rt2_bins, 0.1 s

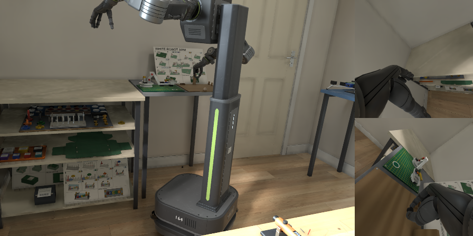R 285 -446 887, 10 -14 -99, 83 55 1, 3, tips 12 28 104, 13 49 105, 6 37 54, -8 36 48, -18 35 44. L 379 402 1196, 0 0 -100, -100 0 0, 81, tips 13 10 103, 18 -89 104, 3 -90 105, -11 -90 102, -24 -88 86. Base. Camera -635 1472 1205, 46 -84 -29, -86 -50 6

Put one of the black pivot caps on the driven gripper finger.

0 145 140 128 128 128 143 255 128 128 128 128 128 128 128 128 128 128 128 128 128 128 128 128 128 128 128 128 128 0 128 128 128 128 128 128 128 128 128 128 128 128 128 128 128 128 128 128
